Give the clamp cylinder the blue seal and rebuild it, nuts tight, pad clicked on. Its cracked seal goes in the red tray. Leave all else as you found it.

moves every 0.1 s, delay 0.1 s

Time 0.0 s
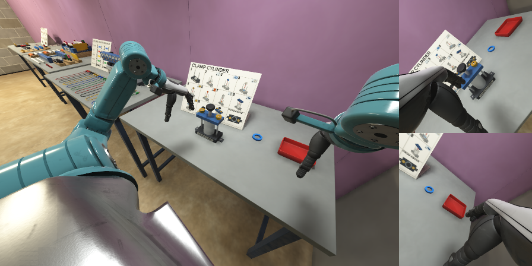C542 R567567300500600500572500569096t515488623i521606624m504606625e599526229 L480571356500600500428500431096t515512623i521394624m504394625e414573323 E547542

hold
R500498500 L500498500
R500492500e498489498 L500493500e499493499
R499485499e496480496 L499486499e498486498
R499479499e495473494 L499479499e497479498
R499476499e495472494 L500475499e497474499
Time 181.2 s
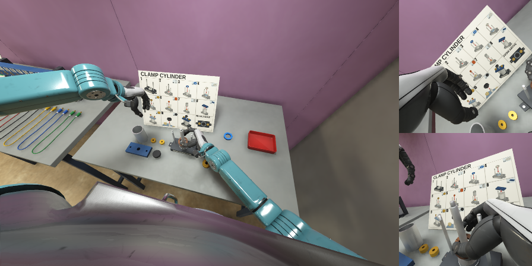C554 R479633338416550522515482597028t516524623i521566624m504570624e558607245 L440599348500600500476500403027t515474624i524432625m506432626e375541282 E514554

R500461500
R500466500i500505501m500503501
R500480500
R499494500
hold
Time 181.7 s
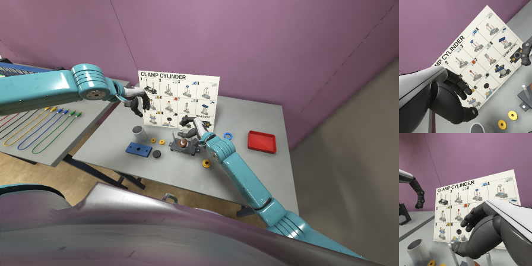C554 R479615338416550522515482597034t515522624i521572625m504572625e558607245 L440599348500600500476500403027t515474624i524432625m506432626e375541282 E514554

hold
R500500500t500497500i500503500m500503500
Rt500492500i500509500m500509500
Rt500487500i500513500m500513500
Rt500489500
Ri500506500m500506500
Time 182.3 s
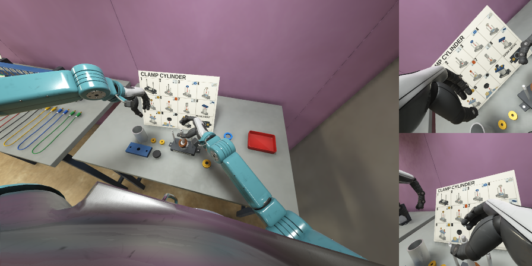C554 R479615338416550522515482597050t515515624i521580625m504580625e558607245 L440599348500600500476500403027t515474624i524432625m506432626e375541282 E514554

hold
hold
hold
R500502500
R499513500502496499500
R498527500505491499500
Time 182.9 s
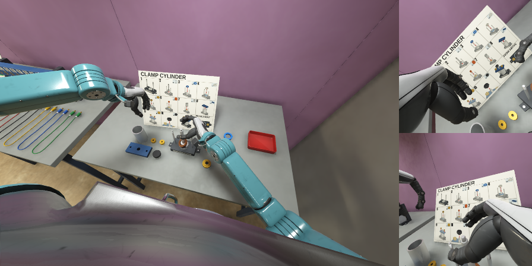C554 R479616338416550522515482597062t515508624i521586625m504586625e558607245 L440599348500600500476500403027t515474624i524432625m506432626e375541282 E514554

R498538500507488499500
R499543500508487500500
R501542501507488500500
R503537503505491500500
R502527502503495500500
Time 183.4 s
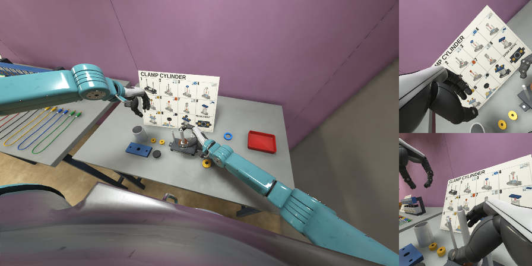C554 R478634337413549511496471596062t515508624i521586625m504586625e569599260 L440599348500600500476500403027t515474624i524432625m506432626e375541282 E514554

R501517500
R499509499
hold
hold
hold
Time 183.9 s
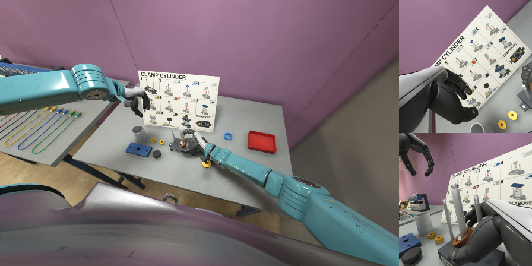C554 R478643337413548509492468594062t515508624i521586625m504586625e566595266 L440599348500600500476500403027t515474624i524432625m506432626e375541282 E514554

Rt500507500i500494500m500494500
Rt500513500i500489500m500489500
Rt500512500i500488500m500488500
Rt500503500i500499500m500499500
Rt500504499i500500499m500502499
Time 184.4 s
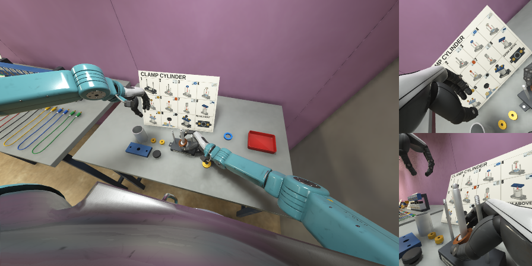C554 R478643337413549508491468594043t516517625i521575625m504576626e566595266 L440599348500600500476500403027t515474624i524432625m506432626e375541282 E514554

Rt500508499i500498500m500500499
R500497500i500496500
R501490501500500501500t500510499i500494500m500496500
R502485501499500505500t500510498i500495499m500494499
R503482501497500509500m501493499
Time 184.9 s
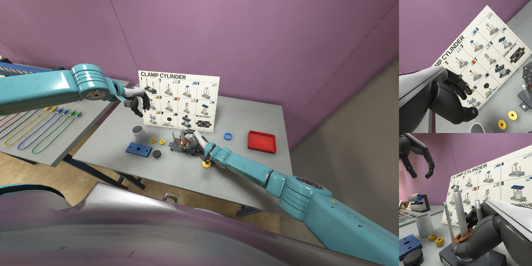C554 R478640337412547508492468595039t516521624i521572625m504579625e567595265 L440599348500600500476500403027t515474624i524432625m506432626e375541282 E514554

R503477500497500511500i500497500m501492499
R503467501498500510500t499508499m501491499
R502460500498500507500
R501456500498499505500m500491498
R502455500499499505500
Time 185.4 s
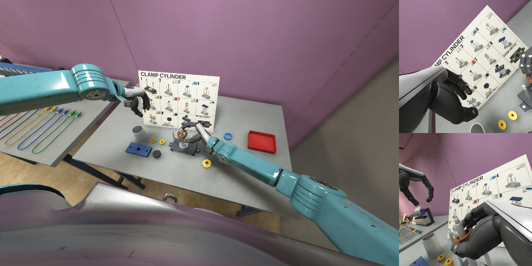C554 R480623337406534506497472596037t516521624i521568625m504578626e574594265 L440599348500600500476500403027t515474624i524432625m506432626e375541282 E514554

R505454500499500505500
R512464500499500504500
R520480501
R519493502500500501500
R510499501
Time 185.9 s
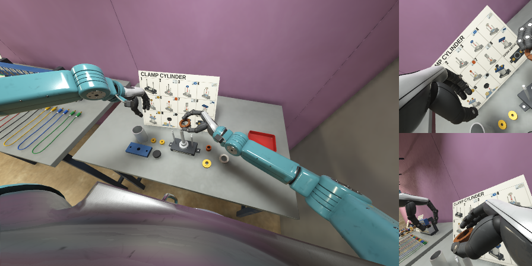C554 R486606338404528506498473596037t516521624i521568625m504578626e583591264 L440599348500600500476500403027t515474624i524432625m506432626e375541282 E514554

hold
hold
hold
hold
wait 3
Re498503498
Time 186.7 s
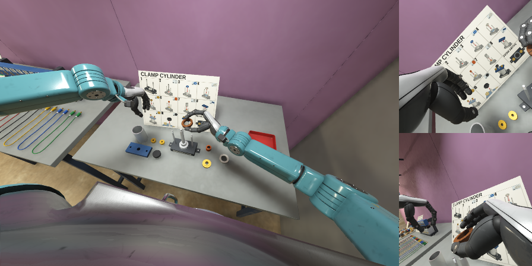C554 R487606338404528506498474596037t516521624i521568625m504578626e586590264 L440599348500600500476500403027t515474624i524432625m506432626e375541282 E514554

hold
hold
hold
R502500500
R509501500500505499500
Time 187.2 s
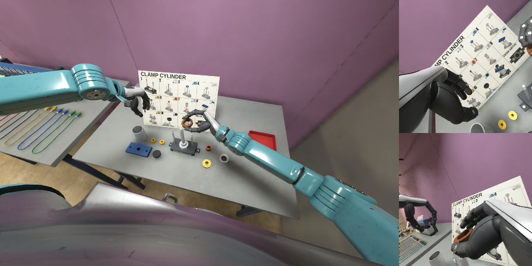C554 R487606338404528506498474596037t516521624i521568625m504578626e585591263 L440599348500600500476500403027t515474624i524432625m506432626e375541282 E514554

R518502501500510498500e503515478
R527503500499515498500
R535502502499519498500
R538503502499520497500
R535503502499519497500
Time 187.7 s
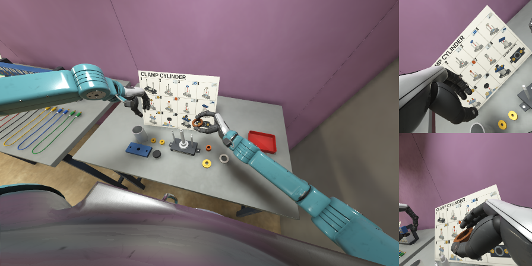C554 R500607339409531527519475595036t516521624i521568625m504578626e587598252 L440599348500600500476500403027t515474624i524432625m506432626e375541282 E514554

R534504502498520497500t499510498i500499499m501491498
R534504501498520497500e488515470
R534504501498519497500
R534503502498519498500
R534504502497520498500
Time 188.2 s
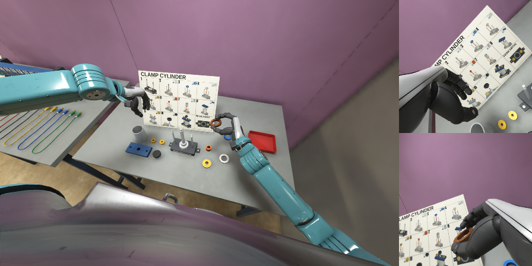C554 R519609341425538555549476584036t516521624i521567624m504578626e583606236 L440599348500600500476500403027t515474624i524432625m506432626e375541282 E514554

R533504502497520498500
R533503502497520498500e482507488
R533504503497519498500e487504493
R533504503497519499500e493501499
R533503503497519499500e499499504
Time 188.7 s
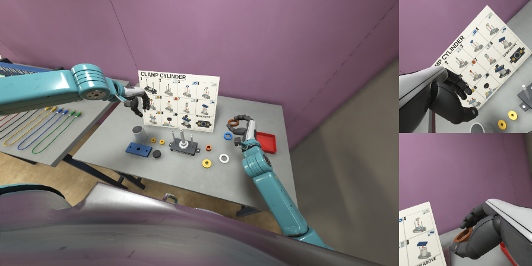C554 R538611343450543575575478563036t516521624i521567624m504578626e574610227 L440599348500600500476500403027t515474624i524432625m506432626e375541282 E514554

R532502503497520499500e501499508
R533503504496520499500e501498511
R533504504496519499500e500498512
R533503504497519500500e501497515
R533504504497520500500e501496517
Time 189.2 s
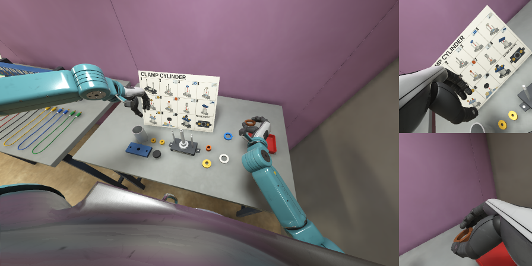C554 R557613345479549585592480534036t516521624i521567624m504578626e574610231 L440599348500600500476500403027t515474624i524432625m506432626e375541282 E514554

R533504504496520500500e503495519
R533506504496519500500e502494520
R533510504496519501500e503493521
R533518505497519501500e502493521
R530528504497518501500e496495518
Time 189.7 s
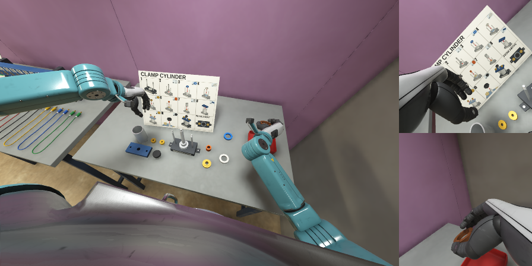C554 R576617348509554584598482501036t516521624i521567624m504578626e576607241 L440599348500600500476500403027t515474624i524432625m506432626e375541282 E514554

R520540503498512501500e491498510
R509548501e489500505
R503543500499502500500e491500503
R501531499
R500516500
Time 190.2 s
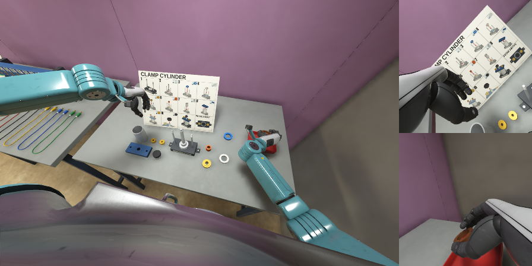C554 R584638349521556580598483486036t516521624i521567624m504578626e572606246 L440599348500600500476500403027t515474624i524432625m506432626e375541282 E514554

hold
hold
hold
R498509500
R497518501
R498522501
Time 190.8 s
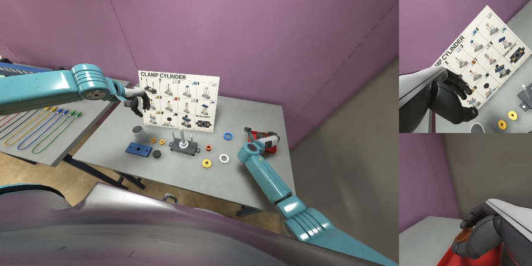C554 R584642349521556580598483486036t516521624i521567624m504578626e571606247 L440599348500600500476500403027t515474624i524432625m506432626e375541282 E514554

R499521500
R499517499
R500511500
R500506500
hold
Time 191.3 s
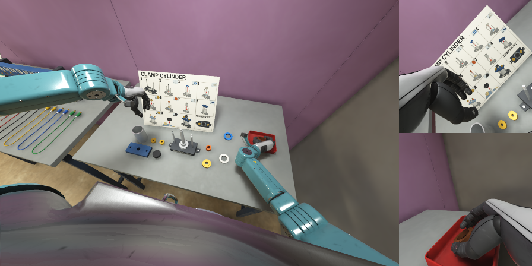C554 R583651349521556580598483486036t516521624i521567624m504578626e567605250 L440599348500600500476500403027t515474624i524432625m506432626e375541282 E514554

Rt500509499m500490498
hold
hold
Rt500505499m500495499
Rt499500500m501500500
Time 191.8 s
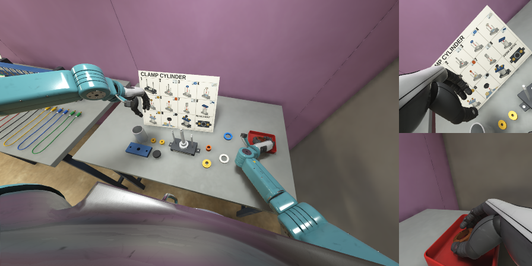C554 R583652349521556580598483486036t517521625i521567624m504578626e567605250 L440599348500600500476500403027t515474624i524432625m506432626e375541282 E514554

Rt499499500i500501500m500501500
Rt500499500i500502500m500502500
Rt500498500i500503500m500502500
Rt500497500i500504500m500503500
Rt499492500i500511501m500507500
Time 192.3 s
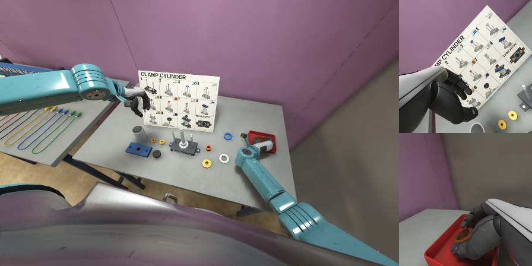C554 R583652349521556580598483486040t516519625i521568624m504580626e567605250 L440599348500600500476500403027t515474624i524432625m506432626e375541282 E514554

Ri500511502m500504500
Ri500509501m500501500
Ri500505500m500498499
hold
hold
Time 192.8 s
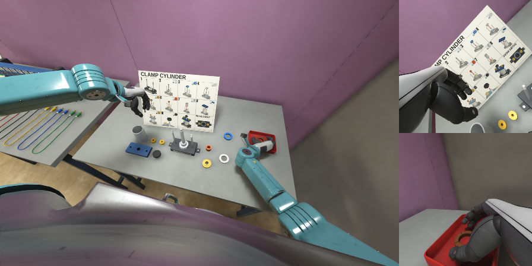C554 R583652349521556580598483486056t515511625i521581625m504584626e567605250 L440599348500600500476500403027t515474624i524432625m506432626e375541282 E514554

R500493500
R500479500
R498470500500497500500
R494468501501491500500e519503485
R489475501501486500500e522502484
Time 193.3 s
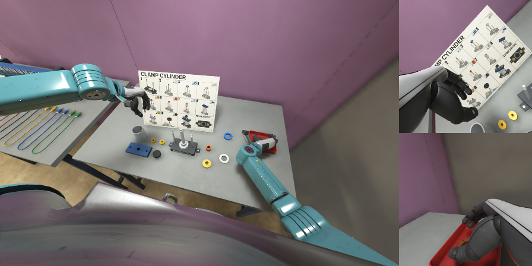C554 R582644349520556580598483488056t515511625i521583625m504583625e569606247 L440599348500600500476500403027t515474624i524432625m506432626e375541282 E514554

R485488501501483500500e521501485
R483498501501481500500
R484502502502480500500
R484503502502480500500
R484503502501480500500
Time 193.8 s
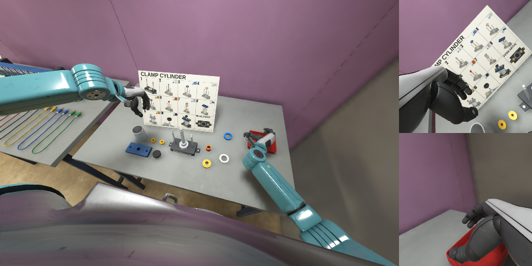C554 R574638350494555584597483518056t515511625i521583625m504583625e580606240 L440599348500600500476500403027t515474624i524432625m506432626e375541282 E514554

R483503502501480500500
R483503502501480501500
R483503502501480501500
R484503503501480501500e517491503
R484503503501480500500e516490505
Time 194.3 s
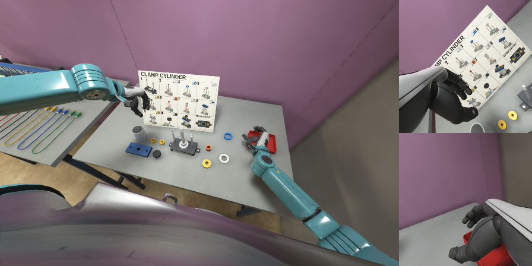C554 R564640351464553577584483551056t515511625i521583625m504583625e589604237 L440599348500600500476500403027t515474624i524432625m506432626e375541282 E514554

R484502503501480500500e512491507
R483503503501480501500e508493507
R483503503500480501500e503497507
R483504504500480501500
R483504504501480501500
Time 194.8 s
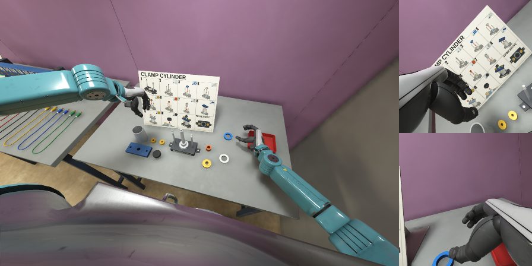C554 R554642351439552560561482577056t515511625i521583625m504583625e594600240 L440599348500600500476500403027t515474624i524432625m506432626e375541282 E514554

R486508503501484501500
R490513502500489501500
R494513501500494500500
R498508500
hold
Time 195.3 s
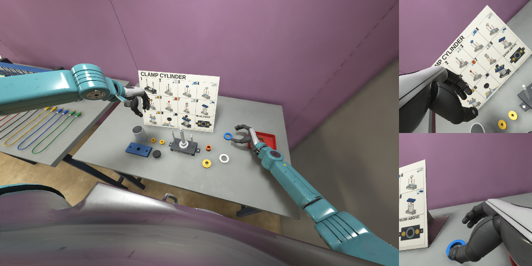C554 R547646352425550543540482590056t515511625i521583625m504583625e587602244 L440599348500600500476500403027t515474624i524432625m506432626e375541282 E514554

R500500500
hold
R499501501t500497500i500503500m500502500
R495505504m500503500
R490509507
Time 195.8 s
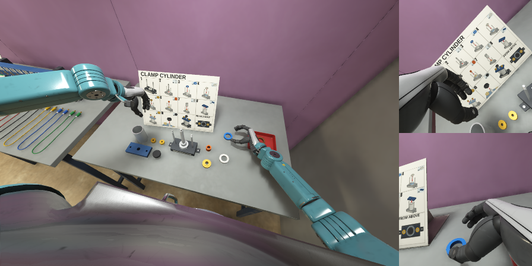C554 R546647352425550543540482590057t515511625i521583625m504584625e586602245 L440599348500600500476500403027t515474624i524432625m506432626e375541282 E514554

R487512509
R486515508
R490514505
R495511503t500499500
R498507501
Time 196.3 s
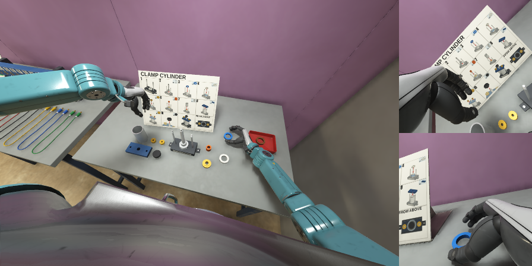C554 R541653356425550543540482590062t515509625i521585625m504586625e574604250 L440599348500600500476500403027t515474624i524432625m506432626e375541282 E514554

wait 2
Rt496499499
R500501500500500500500
Rt495498499
Rt495498500
Rt497506500i500494500m500495500
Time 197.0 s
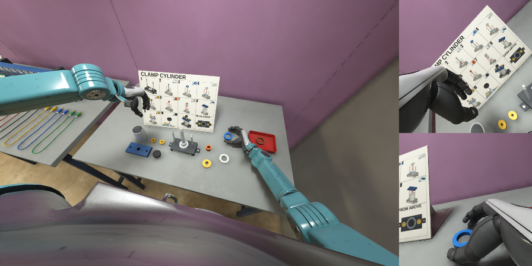C554 R540654356424550543540482590062t517509624i521585625m504586625e572603251 L440599348500600500476500403027t515474624i524432625m506432626e375541282 E514554

Rt498512500i500488500m500489500
Rt498513500i500488500m500488500
Rt498501500i500499500m501500500
Rt498503500i500499500m501500500
Rt499507499i500497499m500499499
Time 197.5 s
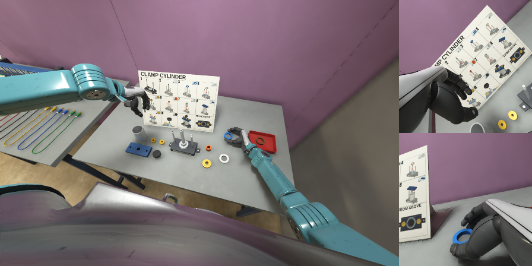C554 R540655356425550543540482590044t517518624i521576625m504578625e572603251 L440599348500600500476500403027t515474624i524432625m506432626e375541282 E514554

R500495500t499510498i500493499m500496499
R501485501t499509499m500495500
R498472500i500496500m500494499
R493460499500499500500m500492499
R484456496500498500500t500507499i500497500
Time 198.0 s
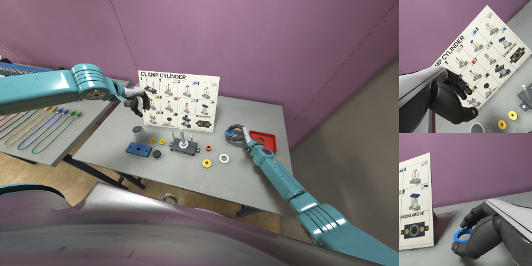C554 R539646356425550543540482590036t516522624i521569624m504578625e579603249 L440599348500600500476500403027t515474624i524432625m506432626e375541282 E514554

R476458492500497500500m500492499
R471461490500496501500t500508499i500498500
R470463490500495500500m501492499
R473467492500496500500
R480475494500497500500t499507499
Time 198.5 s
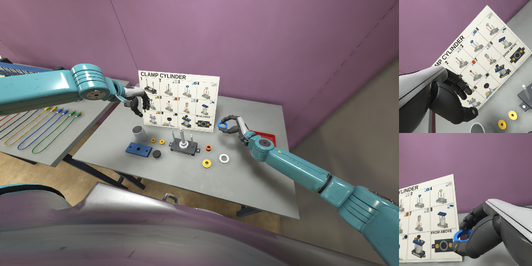C554 R526625352423550539535482592033t517523624i521566624m504577626e598588256 L440599348500600500476500403027t515474624i524432625m506432626e375541282 E514554

R487485496t499505499i500501500m500494499
R494493498500498500500t499502500i500503501m500495499
hold
Rt499502500
Rt499502499i500501500
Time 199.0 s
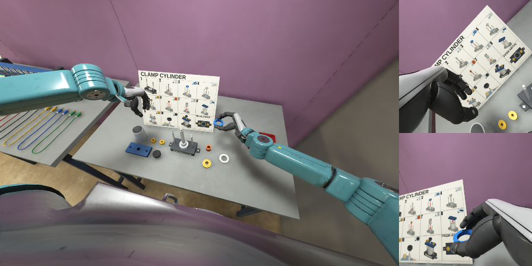C554 R522619350422550537532482593035t516521625i521568625m504576626e600584260 L440599348500600500476500403027t515474624i524432625m506432626e375541282 E514554

R498499500i500502500m500496499
R489493497500499500500
R477484493500497500500t499504500i499500500
R465477490500496500500t500506500i500499500e495487517
R457474488500495500500
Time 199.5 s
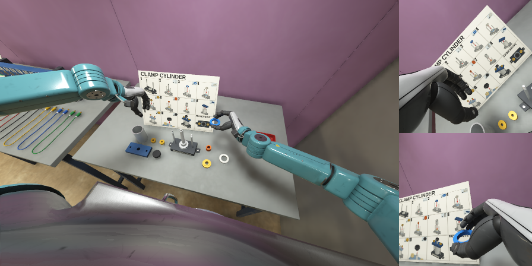C554 R515615348421550535530482594037t516520625i521570625m504575626e600582262 L440599348500600500476500403027t515474624i524432625m506432626e375541282 E514554

R452476486500494500500
R450481484500493500500t500505499
R448489484500493500500e474498519
R449498484500494500500e470502516
R460515488500495500500t499503499
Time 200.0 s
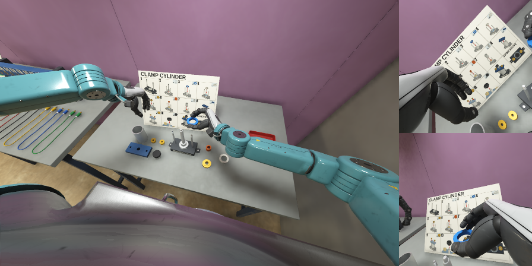C554 R489605340417550526519482596036t516521625i521569625m504576626e590579272 L440599348500600500476500403027t515474624i524432625m506432626e375541282 E514554

R473532491500496500500
R487542495i500501500
R496545498t500505500i500499500e483526483
R500546500e483524481
R500544501t500507499m500495499e480524479
